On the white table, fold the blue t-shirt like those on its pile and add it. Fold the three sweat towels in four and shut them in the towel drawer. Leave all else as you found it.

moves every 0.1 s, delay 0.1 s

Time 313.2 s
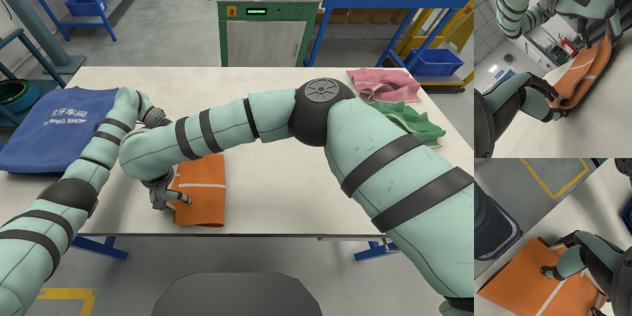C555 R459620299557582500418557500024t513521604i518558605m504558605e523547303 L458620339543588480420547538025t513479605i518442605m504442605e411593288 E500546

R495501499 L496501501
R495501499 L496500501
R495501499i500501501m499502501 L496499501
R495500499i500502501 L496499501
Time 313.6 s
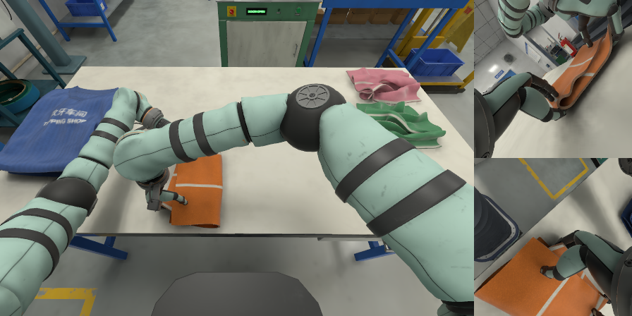C555 R457621299557582500418557500022t513521604i518556605m504556604e520549302 L456621340543588480420547538025t513479605i518442605m504442606e411592289 E500546

R494500499i500503501m499504501 L495499501
R494500499 L495499501
R494499499i500504501 L496499501
R494499499i500505501m500505502 L496498501
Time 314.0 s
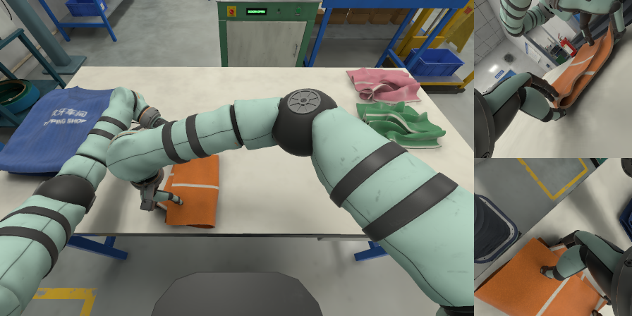C555 R454621299557582500418557500022t513521604i517555605m503555604e518550300 L454621341543588480420547538025t513479605i518442605m504442606e411591289 E500546

R495500499m500506502 L495498502
R495500499 L496498502
Ri501505501m500506502 L498498500
hold
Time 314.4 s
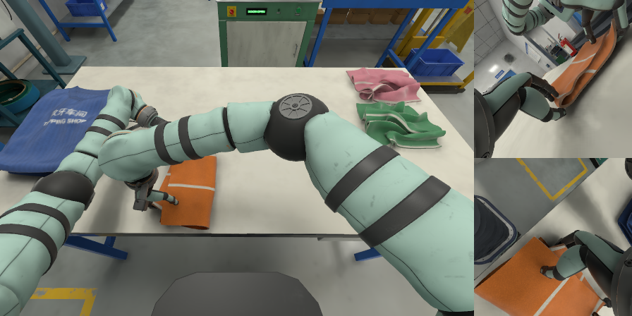C555 R451621299557582500418557500022t513521604i517556605m503556605e515550299 L452621342543588480420547538025t513479605i518442605m504442606e411589291 E500546

Ri501506501m500507502
hold
R501500499t500497501i500509501m500510502 L500498499t500503500i500497500m500497500
R499498496t500492500i500516500m500517501 L497494501500499501500t500508500i500492500m500492500
R498495493500500501500t500490500i500519499m500520500 L494489503501498502500t500509500i500491500m500491500
R497493489500500502500i500518499m501519500 L492483502501496503500
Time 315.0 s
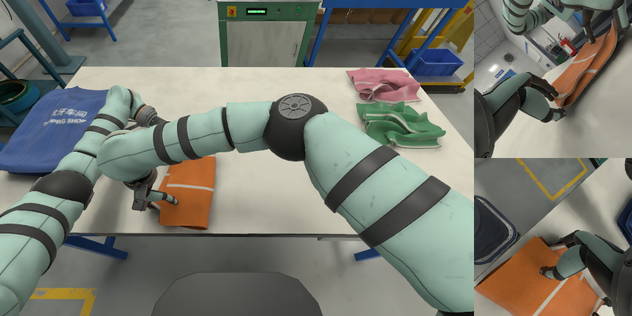C555 R450620298557582500418557500029t512518605i518560606m503560605e514550298 L451620343542589480420546537030t513482605i518439605m504439606e410588291 E500546

R496492486500500504500t500496500i501514499m501515500 L491477501501494504500t500504500e489499496
R497492484500500506500 L490471500502491504500
R499491484500500507500i500503500m500504500 L491468498502489505500
R501488490500501507500i500497500m500499500 L494471497501487505500
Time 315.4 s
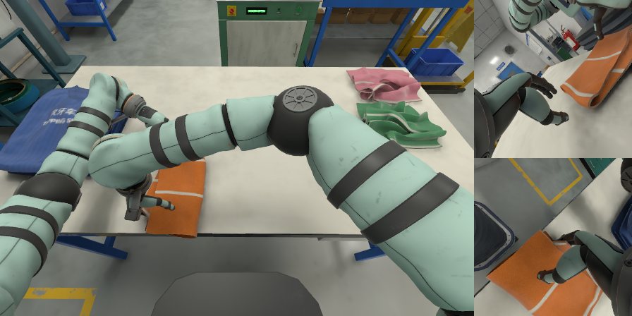C556 R449617293552586500414552500054t512511604i518577605m504577605e516547299 L446611344538591486414541530043t513488605i518433605m504433606e404588288 E500546

R503486496500502505500i500491501m500493500 L497476497500486504500
R505485500500502504500i500491501m500490500 L497480496500485503500
R506484501499503503500 L498482494500484503500
R508483502500503503500i500497500m499495500 L498483493500484503500
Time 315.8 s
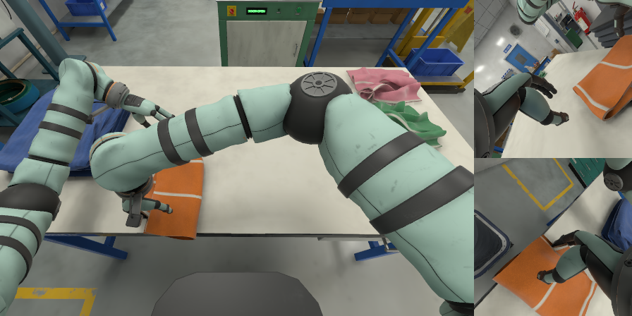C555 R449611291544590499410544503047t512511604i518570605m504571605e522543302 L443599343533594496406533508043t513489605i518433605m504433606e395589281 E500546

R509482503500502503500 L498485493500485503500
R510483503500502503500i500499500 L500486492500485503500e493506488
R512484503500503503500m500499500 L501487492500484503500
R513484503500506503500e517486504 L501487492500485503500
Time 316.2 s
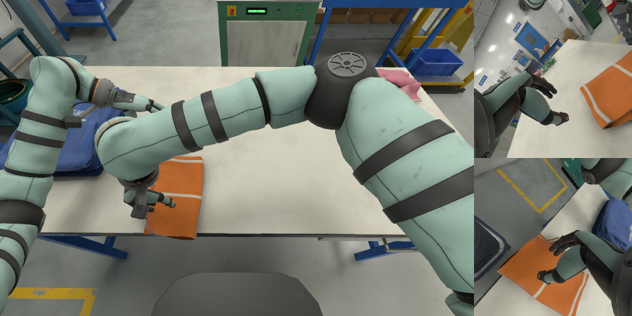C555 R452605292540592498408540506045t512511604i518568605m503568605e527540304 L443594341529596503405529487043t513489605i518433605m504433606e392591276 E500546

R515484504501508504500 L501487493500486502500
R519484507502510505500 L502488493499485502500
R523484510502512505500 L504489492499485501500
R527484512502512505500 L505489492500486501500
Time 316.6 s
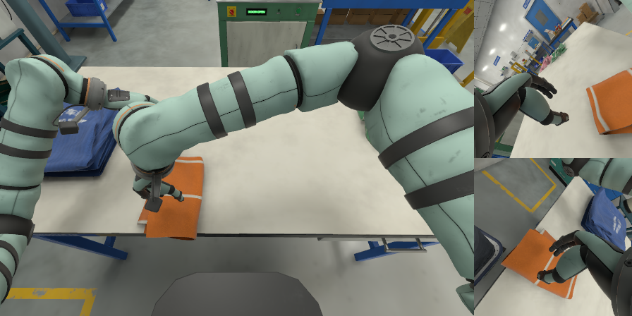C555 R459599295533594495407533518044t512511604i518568605m503568605e537533307 L443589338523597509410525465043t513489605i518433605m504433606e388591272 E500546

R530484513502512505500 L505488492499486501500
R531484514501512505500 L506489492499486501500e497499498
R533485515502512505500 L507490492499486501500
R533487515502513505500 L507491492500486501500
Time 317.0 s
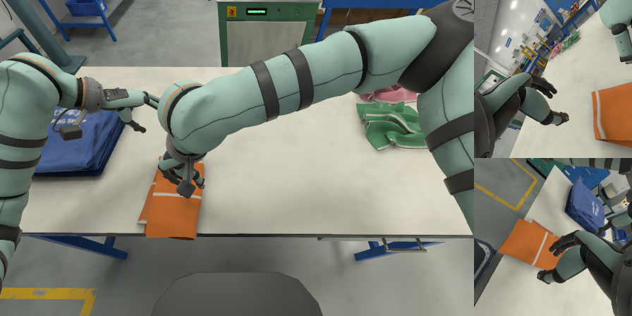C555 R471592301523597492410524536044t512511604i518568605m503568605e554528307 L444585335519597513420523445043t513489605i518433605m504433606e385590269 E500546

R533488515502513505500 L506492492500486501500
R531490514502513504500 L506493493499486501500
R529492513502513504500 L507494494499487501500
R528493512503514503500 L507496494499488500500e501497505
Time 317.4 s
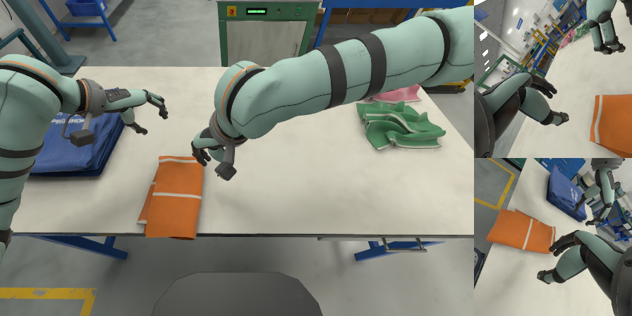C555 R484587308513599492417516554044t512511604i518568605m503568605e571525304 L446582332515598516433521428043t513489605i518433605m504433606e382587269 E500546

R527493512504515502500 L507496494499489500500e502497505
R526493511504515502500 L507495495500490501500e501494507
R526494510504515502500 L506495495500490501500e501493508
R526495511504516502500 L507496495499490500500
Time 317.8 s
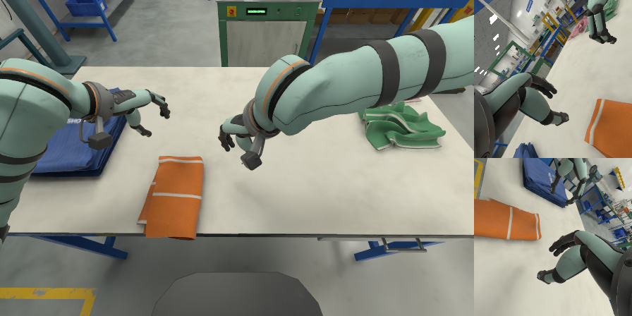C555 R496585314507600495431508572044t512511604i518568605m503568605e582522299 L449581330511598517447520418043t513489605i518433605m504433606e382585271 E500546

R525494511504516502500 L508496495499490500500
R525495510504515502500 L508497495499490500500
R524495510504515502500 L508497495500490500500
R524496511504516502500 L508497495500490501500
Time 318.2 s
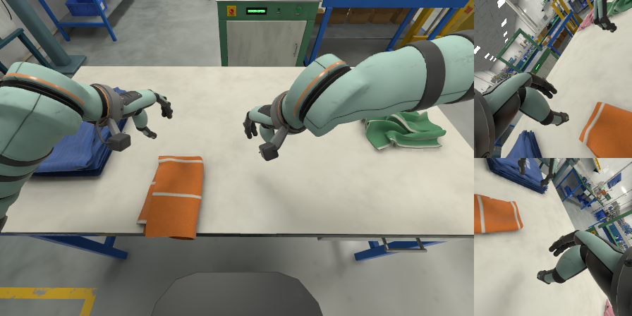C555 R507583319502600500450501587044t512511604i518568605m503568605e591521294 L452579328508598517461519410043t513489605i518433605m504433606e382581275 E500546

R524496510504515502500 L508497496499490501500
R522497509504514502500 L508497497499490500500
R519498508503513501500 L508498497499491500500
R514498506503510501500 L506498497499494500500
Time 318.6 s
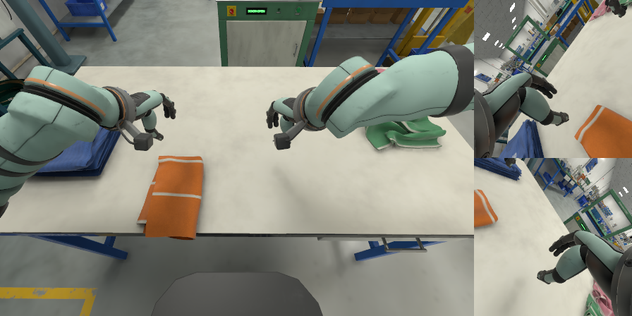C555 R519581325499600506474494596044t512511604i518568605m503568605e598520289 L456579327504598517477518404043t513489605i518433605m504433606e385574282 E500546

R510498504502507501500 L503498498500496500500
R505499501
hold
hold
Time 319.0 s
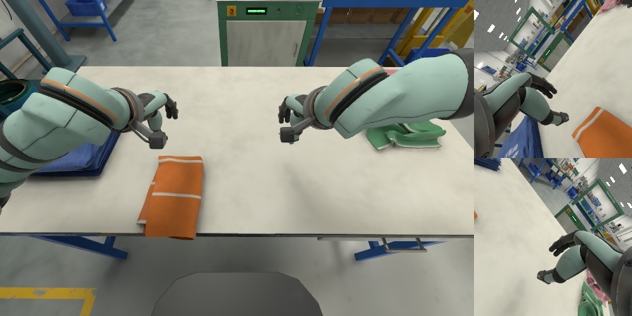C555 R522581327498600508483492598044t512511604i518568605m503568605e599521288 L457579327503598517482518403043t513489605i518433605m504433606e386573284 E500546

hold
L501498499
hold
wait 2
B500498500
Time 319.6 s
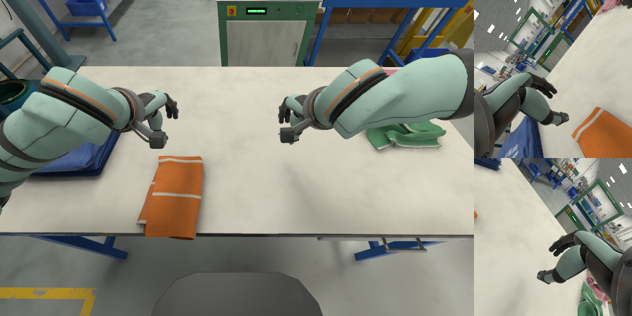C555 R522581327498600508482492598044t512511604i518568605m503568605e599521288 L457579327503598517482518403043t513489605i518433605m504433606e386573284 E500546

B500493500
B499486500
B498478500
R504499498 B497471500
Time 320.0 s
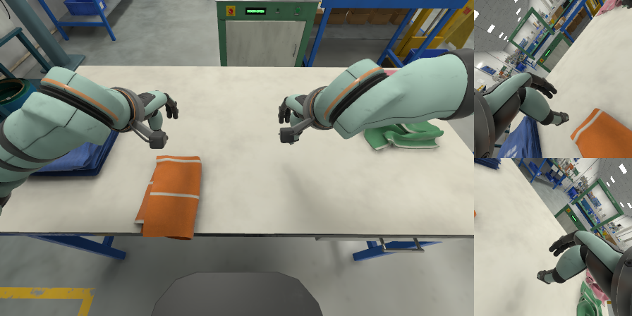C556 R523581327499600508482492598044t512511604i518568605m503568605e600521288 L457579327504598517482518403043t513489605i518433605m504433606e387573284 E500546

L504498498 B497464500
B496457500
B496451501
B495447501
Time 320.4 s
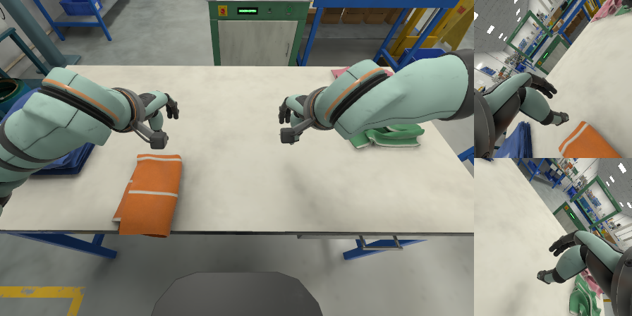C555 R522581327499600508482492598044t512511604i518568605m503568605e600521288 L457579327503598517482518403043t513489605i518433605m504433606e387573284 E500546

B495442500
B495438500
B494435500
B494433500
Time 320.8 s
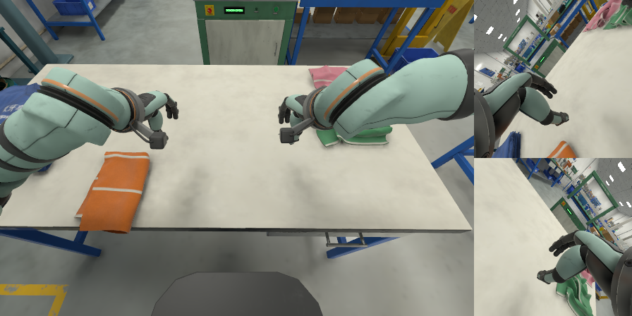C555 R522581327499600508482492598044t512511604i518568605m503568605e599521288 L457579327503598517482518403043t513489605i518433605m504433606e386573284 E500546

B494431500
B494431500
B494431501
B494432501
